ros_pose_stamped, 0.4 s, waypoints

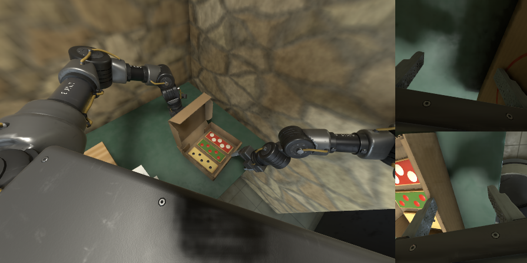R 398 -112 59, 15 33 -93, -39 -85 -36, 80. L 522 232 69, -12 -27 -96, -39 -87 29, 110. Base. Head 17 57. Camera 115 21 683, 52 16 -84, 29 -96 0
right_pose: {position: {x: 0.3976, y: -0.1124, z: 0.0595}, orientation: {x: -0.960, y: 0.210, z: -0.039, w: 0.181}}
right_gripper: {position: 0.0795}
left_pose: {position: {x: 0.5217, y: 0.2320, z: 0.0691}, orientation: {x: 0.967, y: -0.209, z: -0.030, w: 0.145}}
left_gripper: {position: 0.1096}
base: {forward: 0.0000, left: 0.0000, turn_left: 0.000}
head: {pan: 0.298, tilt: 0.996}

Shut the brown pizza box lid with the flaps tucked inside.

right_pose: {position: {x: 0.3987, y: -0.1117, z: 0.0530}, orientation: {x: -0.962, y: 0.211, z: -0.037, w: 0.169}}
left_pose: {position: {x: 0.5037, y: 0.1916, z: 0.0915}, orientation: {x: 0.974, y: -0.213, z: -0.016, w: 0.080}}
left_gripper: {position: 0.1100}
base: {forward: -0.0001, left: 0.0000, turn_left: 0.000}
head: {pan: 0.296, tilt: 0.996}
